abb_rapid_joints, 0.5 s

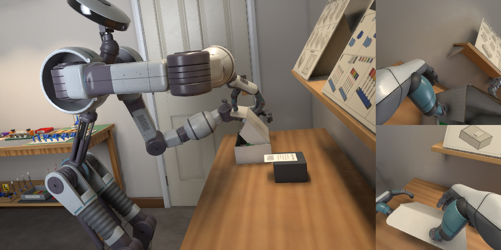R joints 115 23 -91 114 57 -71 105, 634 187 225, -13 39 -91, 99 3 -13, 67, tips 22 15 153, 30 102 155, 6 103 155. L joints 25 24 21 103 91 -53 10, 685 367 117, 34 -90 -28, -94 -28 -21, 69, tips 21 -13 153, 30 -102 155, 6 -103 155. Torso joints 449. Base. Camera 706 -1168 495, -24 94 -23, 97 22 -13
T_ROB_R: MoveAbsJ [115.1,22.7,-91.0,114.3,56.7,-71.0,104.8], vmax, fine, tool0;
T_ROB_R: g_MoveTo 67.4;
T_ROB_R: Set_thumb [21.6,14.5,153.5];
T_ROB_R: Set_index [30.1,102.0,155.1];
T_ROB_R: Set_middle [6.2,102.6,154.8];
T_ROB_L: MoveAbsJ [25.1,24.3,21.4,103.0,90.9,-53.2,9.9], vmax, fine, tool0;
T_ROB_L: g_MoveTo 68.6;
T_ROB_L: Set_thumb [21.3,-13.3,153.2];
T_ROB_L: Set_index [30.0,-102.0,154.7];
T_ROB_L: Set_middle [6.0,-102.6,154.6];
Set_torso [449.3];
Set_base [0.0,0.0,0.0];

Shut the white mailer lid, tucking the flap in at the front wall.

T_ROB_R: MoveAbsJ [113.5,22.3,-94.5,120.3,44.3,-73.8,111.5], vmax, fine, tool0;
T_ROB_R: g_MoveTo 69.4;
T_ROB_R: Set_thumb [21.6,12.5,153.0];
T_ROB_R: Set_index [30.1,101.7,155.1];
T_ROB_R: Set_middle [6.2,102.7,154.8];
T_ROB_L: MoveAbsJ [25.1,24.7,21.6,101.9,91.4,-53.7,9.6], vmax, fine, tool0;
T_ROB_L: g_MoveTo 68.4;
T_ROB_L: Set_thumb [21.3,-13.3,153.3];
T_ROB_L: Set_index [30.0,-102.2,154.8];
T_ROB_L: Set_middle [6.0,-102.0,154.1];
Set_base [-0.2,0.2,0.0];
